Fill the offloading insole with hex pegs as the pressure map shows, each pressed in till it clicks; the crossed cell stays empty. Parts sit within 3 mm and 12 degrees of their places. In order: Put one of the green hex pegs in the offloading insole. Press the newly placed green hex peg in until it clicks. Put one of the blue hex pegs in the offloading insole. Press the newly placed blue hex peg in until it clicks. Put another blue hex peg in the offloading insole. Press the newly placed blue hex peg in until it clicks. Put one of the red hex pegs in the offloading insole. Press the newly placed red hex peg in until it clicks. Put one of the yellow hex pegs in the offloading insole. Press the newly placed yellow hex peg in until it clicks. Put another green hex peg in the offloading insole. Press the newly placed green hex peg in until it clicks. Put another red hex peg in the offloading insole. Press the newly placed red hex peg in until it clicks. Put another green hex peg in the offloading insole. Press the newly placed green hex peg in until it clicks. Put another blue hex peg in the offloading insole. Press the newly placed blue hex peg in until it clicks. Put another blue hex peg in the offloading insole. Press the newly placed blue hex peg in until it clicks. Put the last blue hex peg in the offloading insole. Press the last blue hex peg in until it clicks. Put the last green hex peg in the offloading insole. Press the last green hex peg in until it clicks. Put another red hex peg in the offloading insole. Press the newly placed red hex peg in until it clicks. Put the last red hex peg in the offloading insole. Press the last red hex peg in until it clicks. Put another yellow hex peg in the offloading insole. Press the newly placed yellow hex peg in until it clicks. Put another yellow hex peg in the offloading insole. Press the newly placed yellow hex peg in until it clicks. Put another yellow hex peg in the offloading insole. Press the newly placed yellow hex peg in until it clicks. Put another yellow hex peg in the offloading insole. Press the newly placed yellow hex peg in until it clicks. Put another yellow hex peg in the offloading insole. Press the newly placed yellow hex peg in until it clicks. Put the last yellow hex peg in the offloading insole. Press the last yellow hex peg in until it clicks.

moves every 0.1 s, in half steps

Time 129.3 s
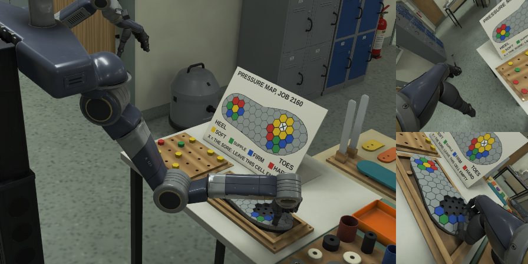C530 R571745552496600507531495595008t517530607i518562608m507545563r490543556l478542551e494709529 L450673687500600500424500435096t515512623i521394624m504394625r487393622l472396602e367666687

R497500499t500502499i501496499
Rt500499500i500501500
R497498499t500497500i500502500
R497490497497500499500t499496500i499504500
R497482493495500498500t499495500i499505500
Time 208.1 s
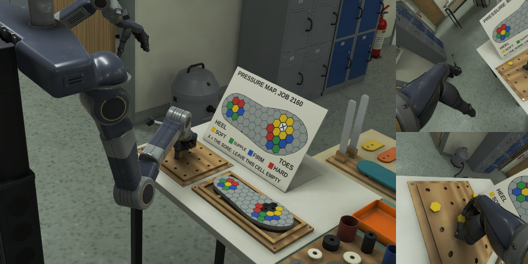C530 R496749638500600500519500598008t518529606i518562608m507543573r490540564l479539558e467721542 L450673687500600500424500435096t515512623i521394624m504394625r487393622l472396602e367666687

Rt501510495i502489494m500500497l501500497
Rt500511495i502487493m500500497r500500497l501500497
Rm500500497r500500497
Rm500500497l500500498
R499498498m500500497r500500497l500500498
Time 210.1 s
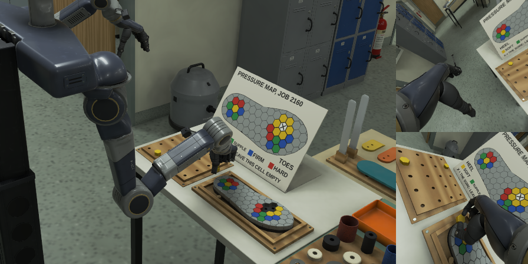C530 R530738600501600502527498596008t518530607i518562608m507545563r490542556l478542551e467721536 L450673687500600500424500435096t515512623i521394624m504394625r487393622l472396602e367666687

R572500418499504498500
R572498418499506498500
R570498419
R570498419500504500500e542486480
R570500419499506498500
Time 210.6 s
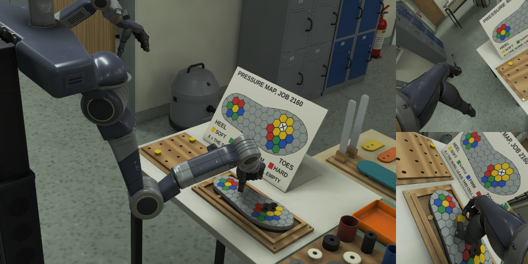C530 R550738577501600502531498595008t518530607i518562608m507545563r490542556l478542551e476718533 L450673687500600500424500435096t515512623i521394624m504394625r487393622l472396602e367666687

R564502425499506498500
R556504433
R545506446500502500500
R533506460
R520504474499502498500
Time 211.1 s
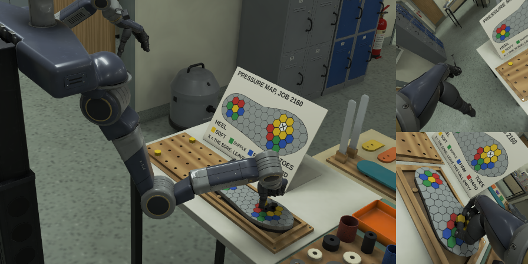C530 R563740562502600502533498594008t518530607i518562608m507545563r490542556l478542551e485714529 L450673687500600500424500435096t515512623i521394624m504394625r487393622l472396602e367666687

R511504485
hold
hold
hold
hold
Rt499511494i502487494r500501500
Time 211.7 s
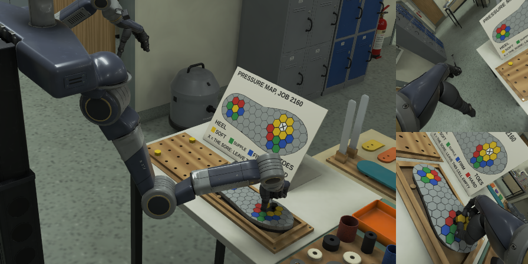C530 R564740561502600501534498594008t518530607i518562608m507545563r490542556l478542551e485714529 L450673687500600500424500435096t515512623i521394624m504394625r487393622l472396602e367666687

R498498501502500499500
R496498502
hold
hold
hold
R501506497503500501500
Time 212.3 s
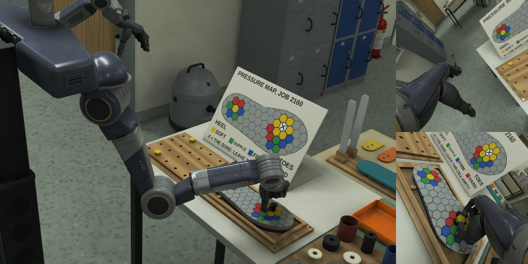C530 R564740562502600502534497594008t517530607i518562609m507545563r490543556l478542551e485714529 L450673687500600500424500435096t515512623i521394624m504394625r487393622l472396602e367666687

R500514496505498502500
R498516496503498503500
R498516496
R497514499
R497510499
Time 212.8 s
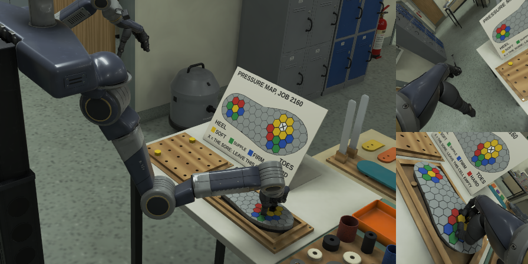C530 R564745561501600504533496594008t517530607i518562609m507545563r490543556l478542551e485714529 L450673687500600500424500435096t515512623i521394624m504394625r487393622l472396602e367666687

R497504499
hold
hold
Rt500508496i502489495
R499500498t500503499i501496499
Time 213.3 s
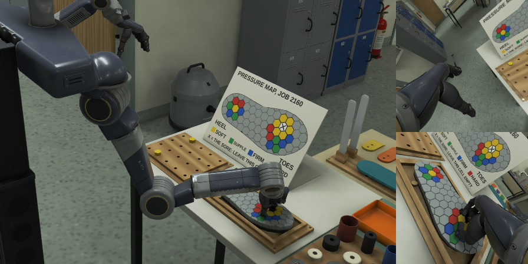C530 R564745561501600504533496594008t517530607i518562609m507545563r490543556l478542551e485714529 L450673687500600500424500435096t515512623i521394624m504394625r487393622l472396602e367666687

R499498498t500499500i500501500
R499496498t500497500i500502500
R498490496t500496500i500504500
R495482493497500499500t499495501i499505500
R492486482496500500500t500494500i499509499m500499505r500499502l500498504
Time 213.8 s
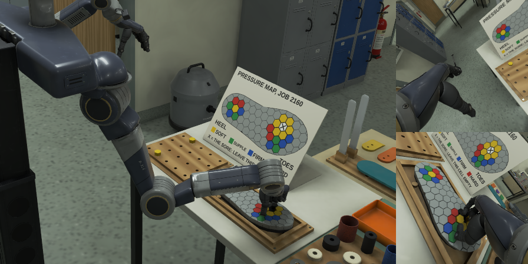C530 R563743560501600503533497594016t517525607i517567609m507545563r490543556l478542551e485714528 L450673687500600500424500435096t515512623i521394624m504394625r487393622l472396602e367666687

R490496472494500502500i499506499m500498507r500498506l500499503
R492504475t500498499m500499508r500499504l501498505
R494510485498500501500m499500506l500500503
R498518494r500500502l500500503
R497524499498500501500m500501502l500500502
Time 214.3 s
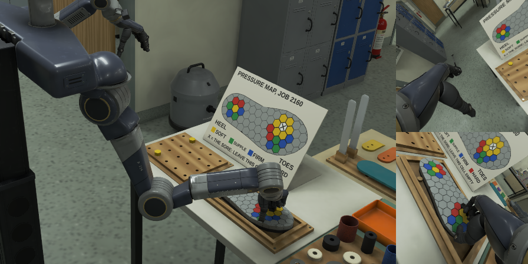C530 R562744556500600501533499594020t517522606i517571607m506543573r490541562l478540557e484714527 L450673687500600500424500435096t515512623i521394624m504394625r487393622l472396602e367666687

R497528499i500500501
R497530497m500500501r500500502l501500501
R498526496
R497524497i499501502r500500502l500500501
Rt500499502i499501503l500499501
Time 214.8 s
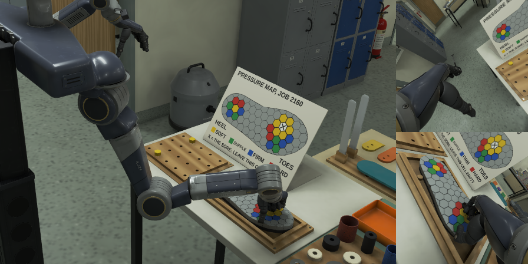C530 R562746556501600501533499594020t517522605i517572606m506543574r490541565l478540559e484714528 L450673687500600500424500435096t515512623i521394624m504394625r487393622l472396602e367666687

Rr500499501
R497520497r500499501
R497502497i499501504
R496482500
R491476510
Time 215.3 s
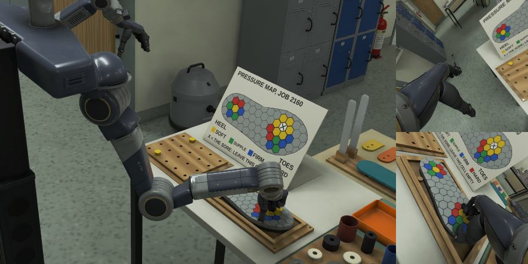C530 R562744556500600500533500594021t517522607i516573610m506543574r490540566l478539559e484714528 L451674687500600500424500435096t515512623i521394624m504394625r487393622l472396602e367666687

R484476524i500500499
R473482544
R465484562t500500499i500499498
R460490580
R455498588
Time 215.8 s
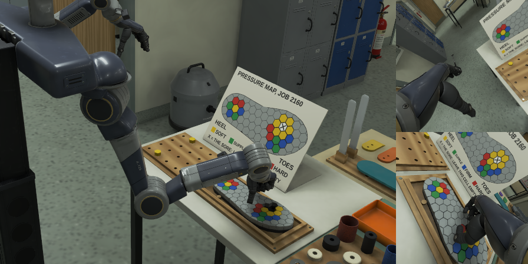C530 R553740573500600500533500594021t517521606i517572608m506543574r490540566l478539559e480717531 L450673687500600500424500435096t515512623i521394624m504394625r487393622l472396602e367666687

R452500592
R452498592502502499500
R451498590
R451500590
R452500592500500500500
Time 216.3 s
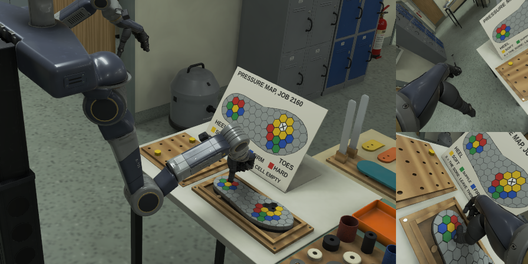C530 R540740599500600500534500594021t517521606i517572608m506543574r490540566l478539559e474719537 L450673687500600500424500435096t515512623i521394624m504394625r487393622l472396602e367666687

R454500591
R454498591
R451498590e514494518
R453498589
R453500589
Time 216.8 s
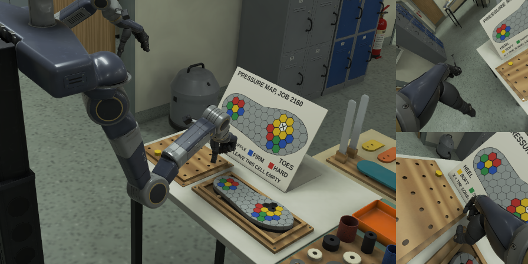C530 R527740625500600499534501594021t517521606i517572608m506543574r490540566l478539559e477718543 L450673687500600500424500435096t515512623i521394624m504394625r487393622l472396602e367666687

R452500592
R454498591
R453498589502502499500
R452500587
R456508581
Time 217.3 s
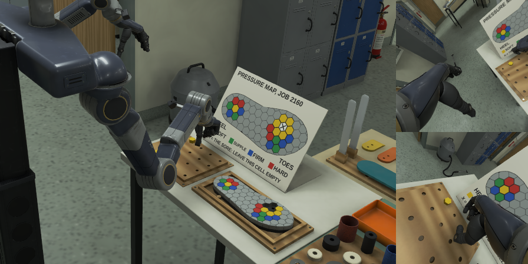C530 R514740651500600500535500594021t517521606i517572608m506543574r490540566l478539559e481713555 L450673687500600500424500435096t515512623i521394624m504394625r487393622l472396602e367666687

R463518572
R469522556
R477520542
R487516525
R492512512
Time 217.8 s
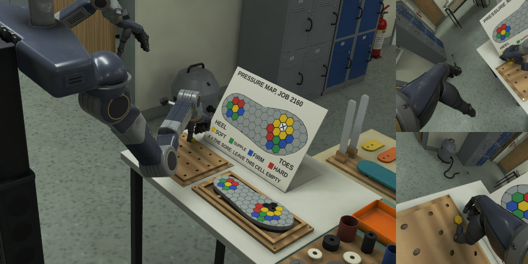C530 R508746664500600500535500594021t517521606i517572608m506543574r490540566l478539559e482709564 L450673687500600500424500435096t515512623i521394624m504394625r487393622l472396602e367666687

hold
hold
hold
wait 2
R502500495
hold
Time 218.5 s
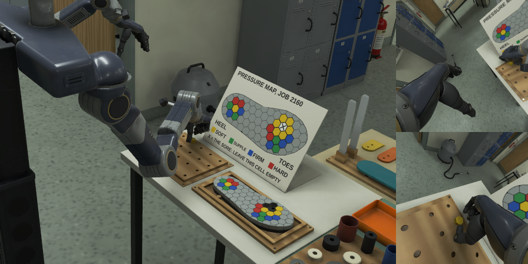C530 R508747664500600500535500594021t517521606i517572608m506543574r490540566l478539559e482709565 L450673687500600500424500435096t515512623i521394624m504394625r487393622l472396602e367666687

hold
hold
R498508496t501505500i501495500
R499516498
R499512498t500504500i500495500
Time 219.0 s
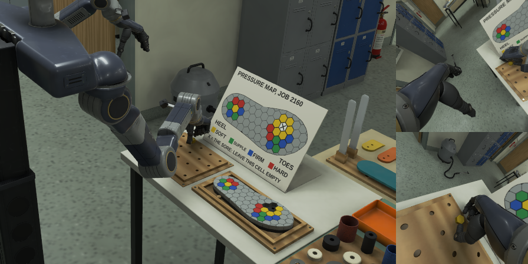C530 R508749664500600500535500594016t517525606i517568608m506543574r490540566l478539559e481710564 L450673687500600500424500435096t515512623i521394624m504394625r487393622l472396602e367666687

Rt500502500i500495500
Rt500502500i501495500
Rt500502500i500495500
Rt500503500i500495500
Rt500504500i500495500
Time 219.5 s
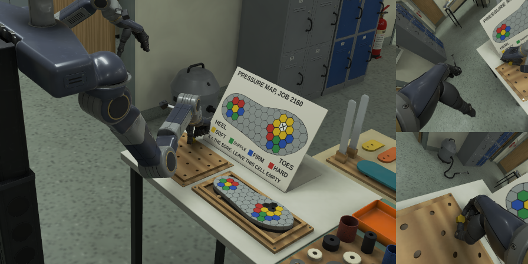C530 R508749664500600500535500594009t517528607i518562609m506543574r490540566l478539559e481710564 L450673687500600500424500435096t515512623i521394624m504394625r487393622l472396602e367666687

Rt500501499i500497498
Rt501506497i502494496m500500497r500500498l500500498
Rt501510495i502490493r500500497l501500497
Rt501511495i502489494m500500497
Rt500511495i502487493m500500497r500500497l501501497
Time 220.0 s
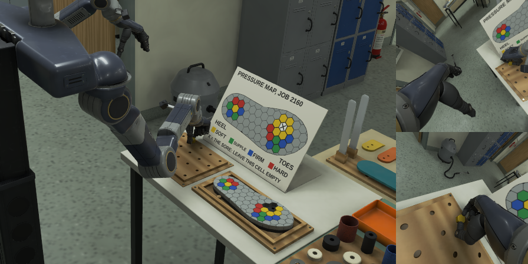C530 R508749664500600500535500594008t518530607i518562608m506543571r491540563l479539556e481710564 L450673687500600500424500435096t515512623i521394624m504394625r487393622l472396602e367666687

Rm500500497r500500497
R499498498m500500497l500500498
R499490498m500500497r500500497l500500498
R499480498
R501470497m500500497r499501497l500501498
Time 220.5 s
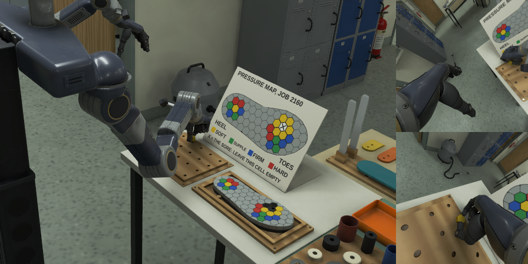C530 R508746664500600500535500594008t518530607i518562608m506543566r491540558l479540553e482710565 L450674687500600500424500435096t515512623i521394624m504394625r487393622l472396602e367666687

R502464495
R507468486
R514476472m500501498r500501499l500501499
R527480452
R537482434
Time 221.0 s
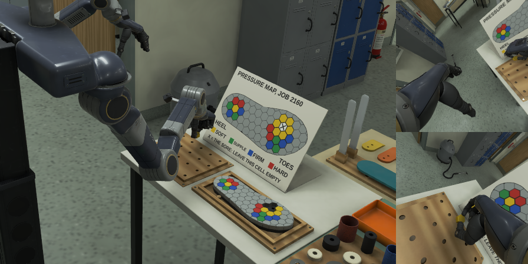C530 R513739657500600500535500594008t518530607i518562608m506544563r490541557l478542551e483710561 L450673687500600500424500435096t515512623i521394624m504394625r487393622l472396602e367666687

R546488418499500498500m500501500r500502499
R553496408
R554500406e499514451
R554500406497500499500
R556500405
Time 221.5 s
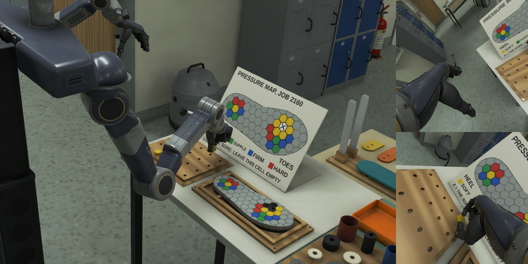C530 R527738632502600500535500594009t518530607i518562608m506545563r490543556l478542551e480715548 L450673687500600500424500435096t515512623i521394624m504394625r487393622l472396602e367666687

R556498407
R554498408
R554500406499498498500
R554500406
R554498408
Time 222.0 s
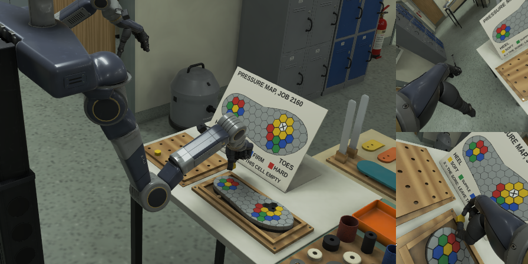C530 R543738606503600500534499594009t518530607i518562608m506545563r490543556l478542551e478717539 L450673687500600500424500435096t515512623i521394624m504394625r487393622l472396602e367666687

R554500408
R554500408497500499500
R554498406
R553498408499500498500
R549502414
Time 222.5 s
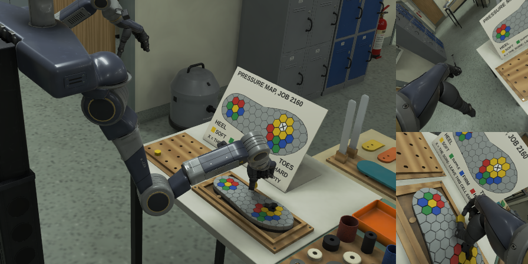C530 R558738580504600499534500594009t518530607i518562608m506545563r490543556l478542551e482716534 L450673687500600500424500435096t515512623i521394624m504394625r487393622l472396602e367666687

R544506423
R535506440
R524506455
R515506470499500498500
R508504484
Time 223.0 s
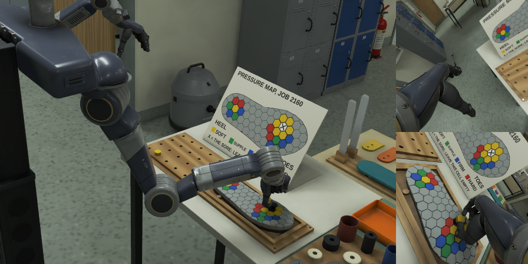C530 R566740567504600499534500594009t518530607i518562608m506545563r490543556l478542551e487713530 L450673687500600500424500435096t515512623i521394624m504394625r487393622l472396602e367666687

R503500492
hold
hold
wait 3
R496498502
hold
